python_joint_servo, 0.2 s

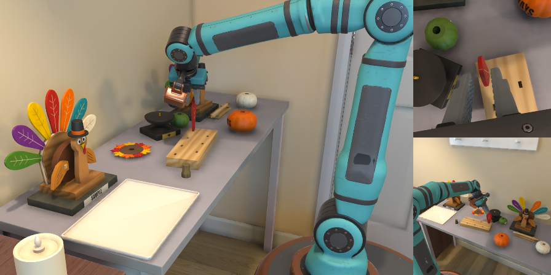R joints 3 -8 115 -31 71 -88, 569 -140 143, 4 -50 -87, -100 -8 0, 22. Base. Camera 109 1137 556, 28 -88 -37, -95 -31 2
arm.servo_j([0.059, -0.141, 2.008, -0.547, 1.247, -1.534])
arm.gripper.move(0.022)
base.move(0.000, 0.000, 0.000)

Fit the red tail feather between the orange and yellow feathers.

arm.servo_j([0.071, -0.138, 2.023, -0.551, 1.224, -1.535])
